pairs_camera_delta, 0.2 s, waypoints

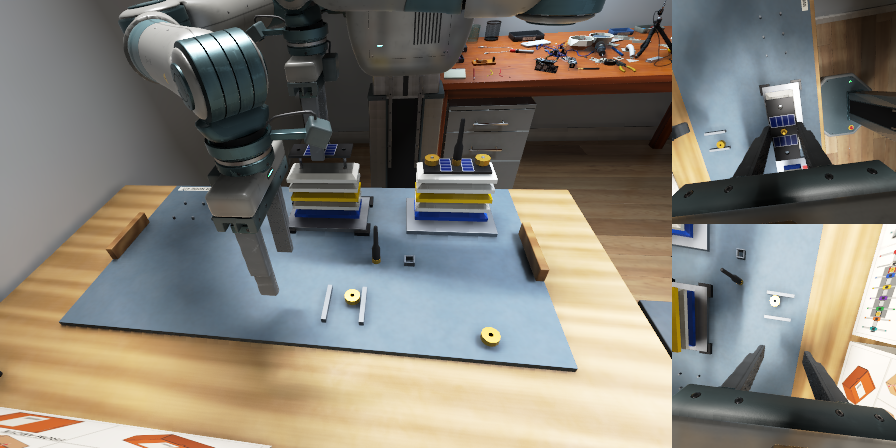R -84 57 492, 9 76 64, -15 65 -75, 70. L -30 -146 655, 9 77 64, 15 -64 75, 47. Base. Camera 1344, -9 -76 -64

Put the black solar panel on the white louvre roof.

R: position x=+0 y=+0 z=+0 rotation rx=-0.1 ry=+0.0 rz=+0.1 | L: position x=+1 y=+4 z=+3 rotation rx=+0.7 ry=-0.2 rz=+0.1 grip=-9 | base forward=+0 left=+0 turn_left=+0.0
